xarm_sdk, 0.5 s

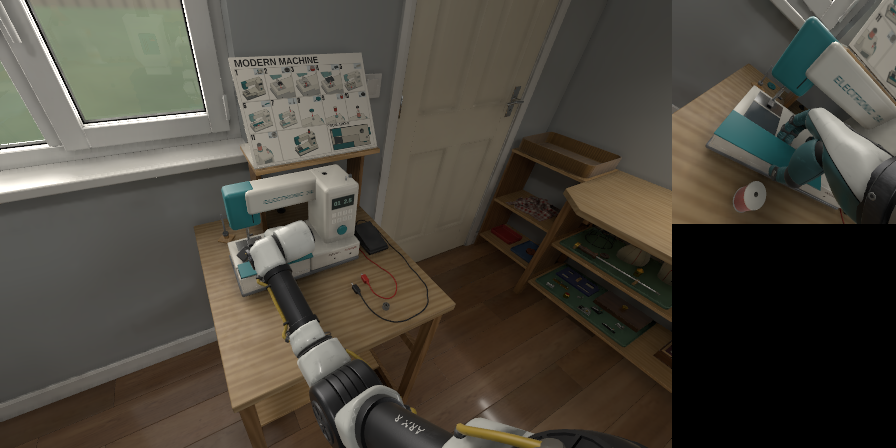R 680 -254 834, 20 -2 -98, 97 -14 20, 42, tips 15 16 125, 24 73 126, 6 73 126, -10 41 63, -21 39 57. Base. Head -33 34. Camera 102 -51 1415, 65 -45 -61, -54 -84 4
arm.set_servo_cartesian([680.1, -253.8, 833.7, 168.7, -0.3, 81.9])
arm.set_gripper_position(374)
arm.move_thumb(14.9, 16.0, 124.6)
arm.move_index(24.0, 72.9, 125.9)
arm.move_middle(6.5, 73.4, 125.8)
arm.move_ring(-9.9, 40.9, 62.6)
arm.move_little(-21.0, 39.4, 56.6)
base.move(0.0, 0.0, 0.0)
head.move(-32.9, 34.0)

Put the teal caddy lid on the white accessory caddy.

arm.set_servo_cartesian([689.6, -253.4, 831.7, 168.1, 0.4, 82.0])
arm.set_gripper_position(242)
arm.move_thumb(14.9, 19.8, 124.3)
arm.move_index(23.7, 71.7, 125.4)
arm.move_middle(6.4, 71.8, 125.1)
arm.move_ring(-10.0, 41.1, 62.5)
arm.move_little(-21.5, 39.3, 57.3)
base.move(0.1, 0.1, 0.0)
head.move(-32.7, 34.0)
